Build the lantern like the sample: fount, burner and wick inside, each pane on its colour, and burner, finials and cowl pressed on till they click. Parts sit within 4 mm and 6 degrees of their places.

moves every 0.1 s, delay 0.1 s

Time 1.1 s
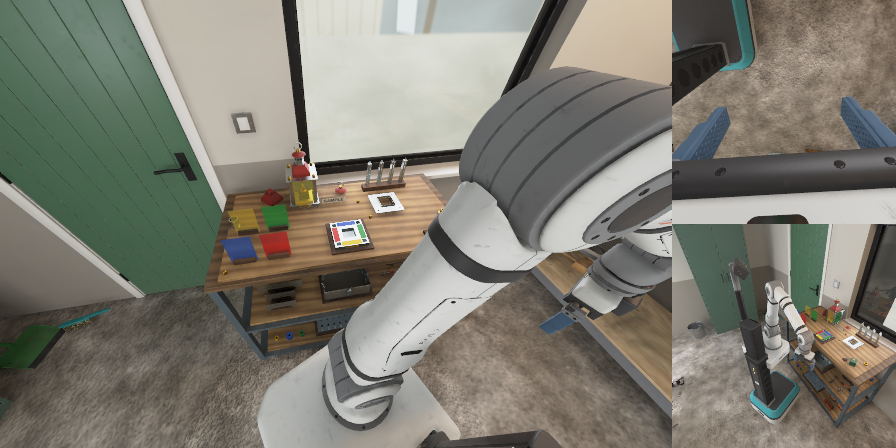C545 R617619302500600500583500555110e536520283

hold
B500500497
B500500490
B500500479
B500500465
R500500499 B500501452
B500501439
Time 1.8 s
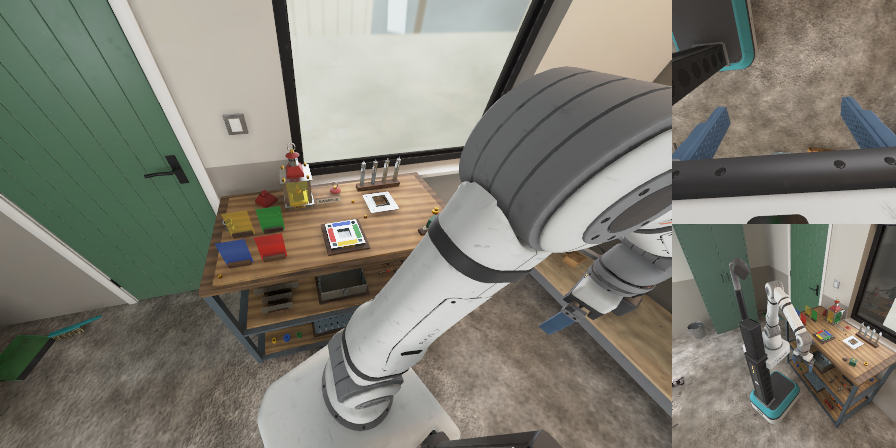C545 R617619302500600500583500555110e536520283

B500501427
B500502418
R501500499 B500503409
B500504401
B501505394
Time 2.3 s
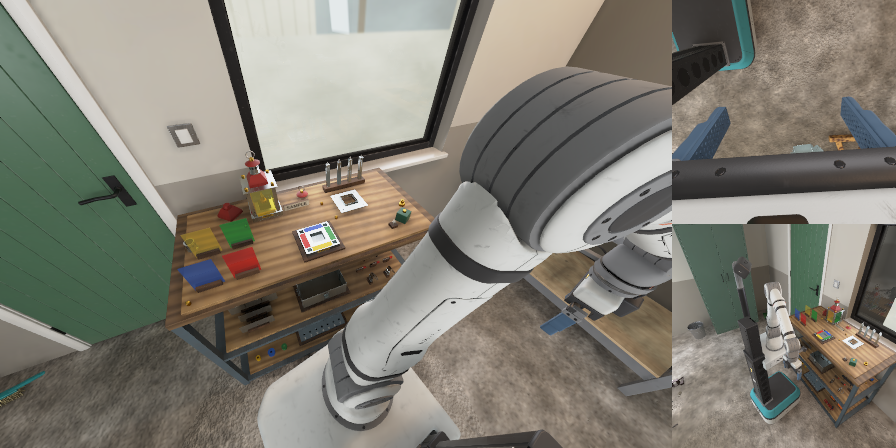C545 R618619301500600500583500555110e536520283

B501506388
R500500499500501500500 B501508384
B501509381
B501511383
R499500500 B500513387
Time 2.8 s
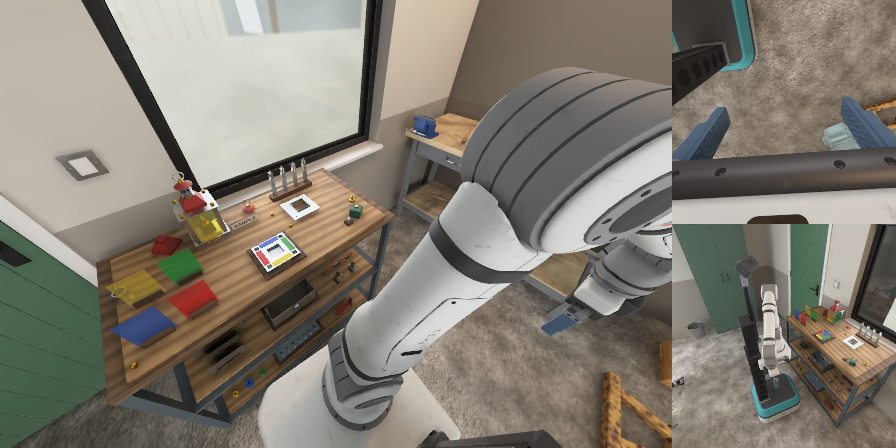C545 R618619301500600500584500555110e536520283

B500515390
B499517395
B499519405
B499520413
R500500501 B498521423
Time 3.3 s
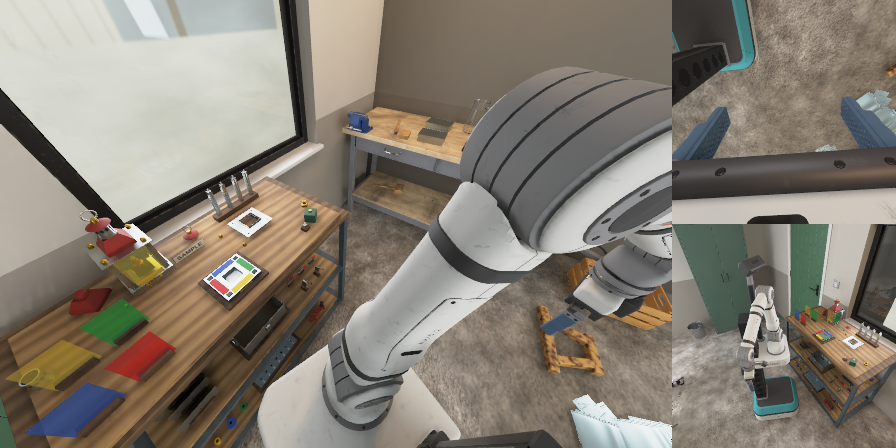C545 R617619301500600500584500555110e536520283

B497523433
B497523447
R499500501500499500500 B497523459
B497525474
B501525488
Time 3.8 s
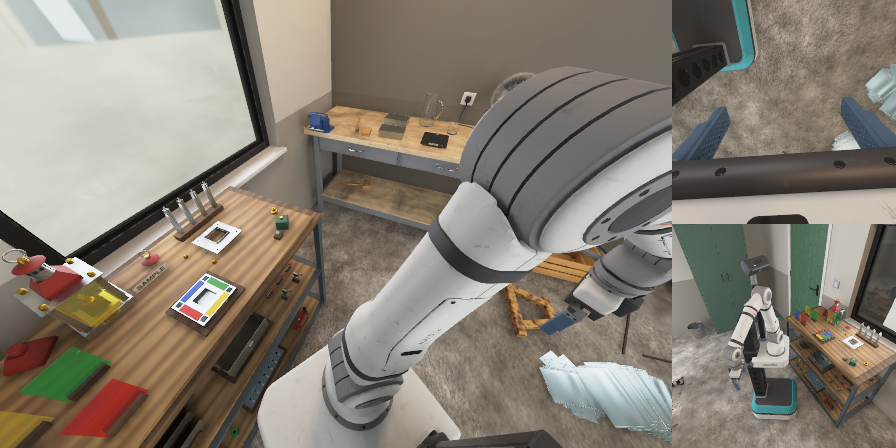C545 R617620301499600500583500555110e536520282

R500500501 B513525494
R498500504 B525524491
B531522484
B527522482
B517522482
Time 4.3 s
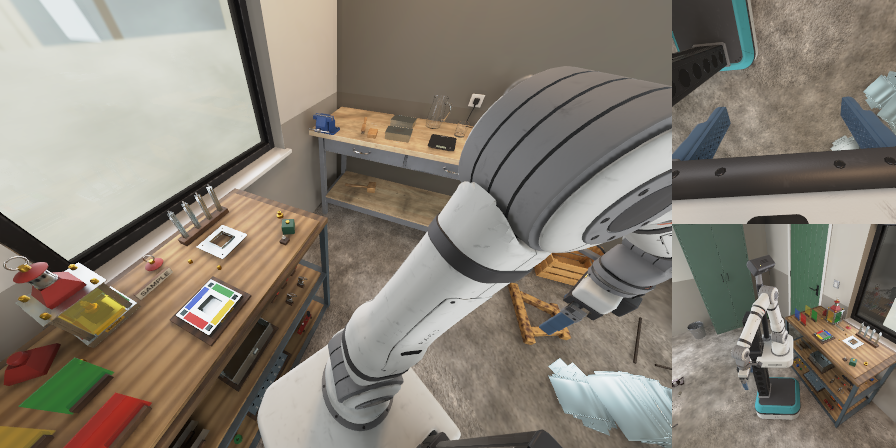C545 R617619301500600500583500555110e538520281

hold
hold
R501500499
hold
hold
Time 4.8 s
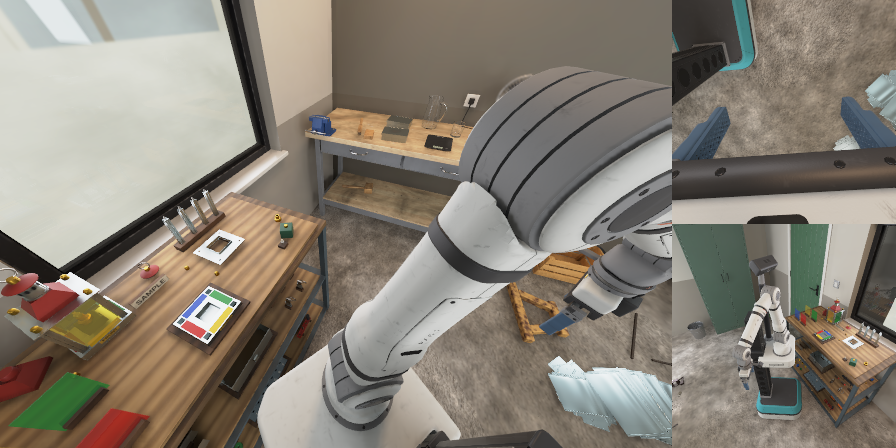C545 R617619302499600500583500555110e536520283

hold
hold
hold
hold
B501500503
B503500513
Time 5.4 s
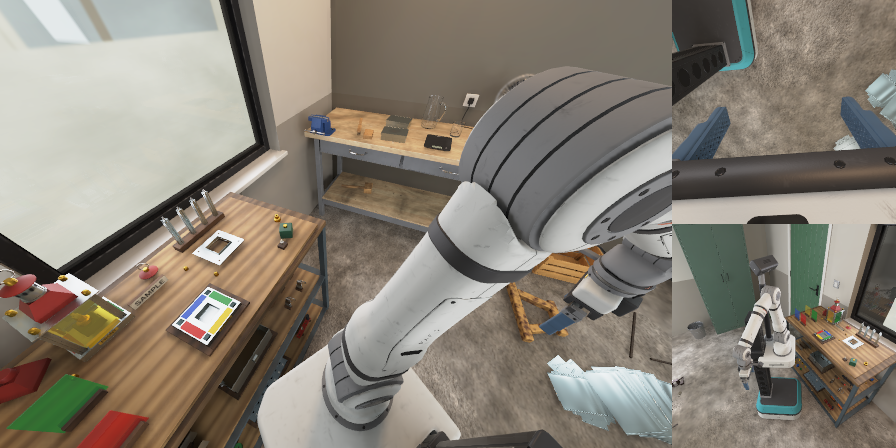C545 R617619302499600500583500555110e536520283

B505500529
R499500501 B508500548
B512500564
R499500502 B515500576
B516498584
